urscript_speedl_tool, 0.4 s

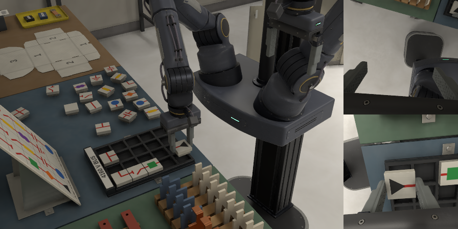R 1 785 960, 0 100 0, -89 0 -46, 47. L 262 456 860, 0 100 0, -60 0 80, 110. Base. Camera 850, -2 57 82, 100 4 0

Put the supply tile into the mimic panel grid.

speedl(in_tool([0.002, 0.000, 0.062, 0.00, 0.00, 0.00]), a=5) # right
rq_move(169) # right
speedl(in_tool([0.000, 0.000, 0.000, 0.00, 0.00, 0.00]), a=5) # left
rq_move(0) # left
set_base([0.000, 0.000, 0.000])
